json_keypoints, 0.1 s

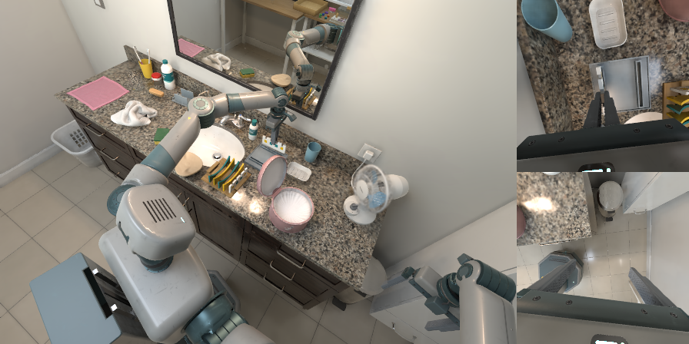R 509 -513 253, 0 0 -100, 0 -100 0, 128. L 782 274 92, 2 -8 -100, -96 -27 0, 7. Base. Camera 62 -258 984, 47 39 -80, 74 -67 10
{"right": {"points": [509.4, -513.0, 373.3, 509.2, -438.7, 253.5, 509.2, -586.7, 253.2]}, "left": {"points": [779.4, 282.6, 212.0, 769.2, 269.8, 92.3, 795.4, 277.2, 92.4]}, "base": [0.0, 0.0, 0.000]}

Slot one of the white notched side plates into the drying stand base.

{"right": {"points": [509.7, -513.2, 373.1, 509.4, -438.9, 253.3, 509.4, -586.9, 252.9]}, "left": {"points": [779.9, 282.0, 205.1, 773.3, 270.3, 85.5, 792.5, 275.7, 85.5]}, "base": [0.0, 0.1, 0.000]}
